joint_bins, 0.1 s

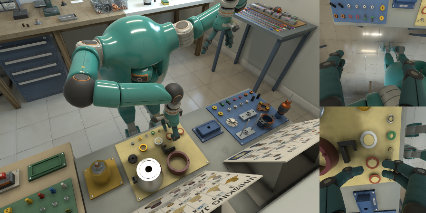R joints 124 46 -93 109 -82 73 91, 440 -28 35, 0 0 -100, -100 7 0, 37, tips 0 -28 129, 12 26 131, -12 26 130. L joints 111 116 -38 134 -42 109 -31, 259 314 274, 0 0 -100, 0 -100 0, 126, tips 0 75 145, 12 -74 147, -12 -74 147. Torso joints 387. Base. Camera 849 -295 709, -61 32 -72, 46 89 1

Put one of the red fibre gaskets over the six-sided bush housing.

125 126 127 126 125 127 119 75 128 128 128 128 128 128 128 128 128 128 128 128 128 128 128 128 255 128 128 128 128 128 128 128 128 128 128 128 128 128
